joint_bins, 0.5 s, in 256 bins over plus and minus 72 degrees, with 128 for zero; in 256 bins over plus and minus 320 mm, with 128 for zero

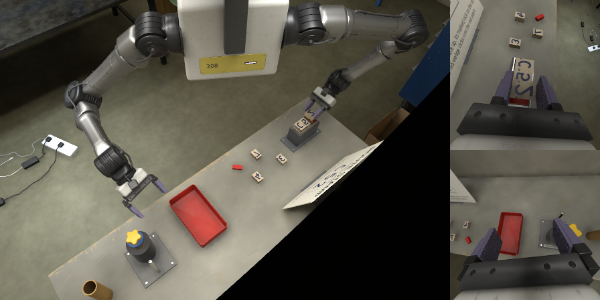R joints -7 51 -5 122 -112 53 -23, 433 -297 318, 53 56 -64, 72 -69 0, 94. L joints -20 84 -83 112 -123 -41 -41, 23 362 162, 43 -66 -62, -84 -54 0, 43. Torso joints 550. Base. Camera 844 -114 1251, -52 6 -85, 11 99 0

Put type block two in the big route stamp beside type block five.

128 128 128 128 128 128 128 255 129 122 129 121 126 129 131 88 128 128 128 128
